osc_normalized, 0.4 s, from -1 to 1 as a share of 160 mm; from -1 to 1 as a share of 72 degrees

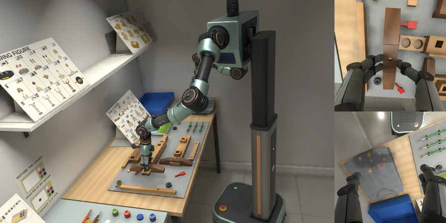R 432 -236 234, 0 0 -100, 0 100 0, 126, tips 0 -75 146, 12 74 147, -12 74 147. L 334 584 107, 10 4 -99, 33 -94 0, 24, tips 0 20 145, 12 -21 146, -12 -21 146. Base. Camera -568 1460 992, 57 -71 -42, -81 -57 -15

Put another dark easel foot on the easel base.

[0.000, 0.000, 0.000, 0.000, 0.000, 0.000, -1.00, 0.000, 0.000, 0.000, 0.000, 0.000, 0.000, 0.000, 0.000, 0.000, -0.097, -0.436, 0.129, 0.001, 0.003, 0.046, 0.85, 0.000, 0.007, 0.006, 0.000, 0.000, 0.000, 0.000, 0.000, 0.000, 0.000, 0.000, 0.000]
